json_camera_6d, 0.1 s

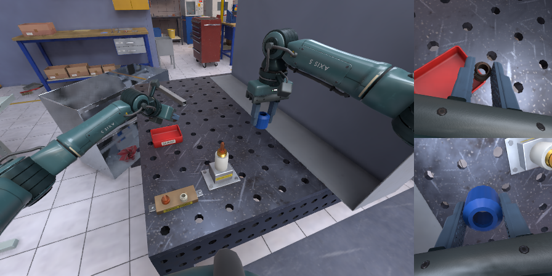R 169 -56 529, 0 78 63, -96 17 -22, 42. L -137 -87 694, 35 11 93, 88 29 -37, 21. Base. Head 6 39. Camera 504, 0 -78 -63
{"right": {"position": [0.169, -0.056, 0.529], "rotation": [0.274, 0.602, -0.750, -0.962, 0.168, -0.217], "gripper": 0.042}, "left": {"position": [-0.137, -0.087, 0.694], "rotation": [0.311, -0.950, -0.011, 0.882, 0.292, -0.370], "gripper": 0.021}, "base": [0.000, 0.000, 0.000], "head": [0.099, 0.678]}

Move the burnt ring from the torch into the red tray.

{"right": {"position": [0.169, -0.056, 0.529], "rotation": [0.274, 0.602, -0.750, -0.962, 0.168, -0.217], "gripper": 0.031}, "left": {"position": [-0.165, -0.082, 0.738], "rotation": [0.272, -0.962, 0.008, 0.916, 0.256, -0.310], "gripper": 0.017}, "base": [0.000, 0.000, 0.000], "head": [0.099, 0.678]}
